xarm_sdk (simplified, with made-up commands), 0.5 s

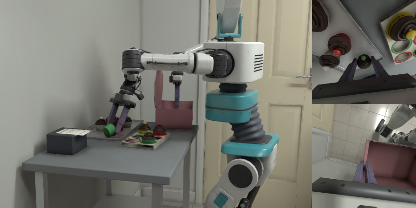R 423 -241 79, 1 0 -100, -36 93 0, 9. L 502 276 33, 12 45 -88, -97 26 0, 55. Base. Camera -401 1574 418, 46 -87 -17, -88 -47 1
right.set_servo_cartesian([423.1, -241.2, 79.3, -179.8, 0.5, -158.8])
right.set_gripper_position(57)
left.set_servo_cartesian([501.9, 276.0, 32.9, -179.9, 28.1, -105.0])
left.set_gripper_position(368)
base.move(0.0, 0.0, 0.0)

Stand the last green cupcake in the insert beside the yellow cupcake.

right.set_servo_cartesian([423.2, -241.2, 79.7, -179.7, 0.4, -158.8])
right.set_gripper_position(41)
left.set_servo_cartesian([502.0, 276.1, 37.0, -179.9, 27.4, -105.0])
left.set_gripper_position(341)
base.move(0.1, 0.0, 0.0)
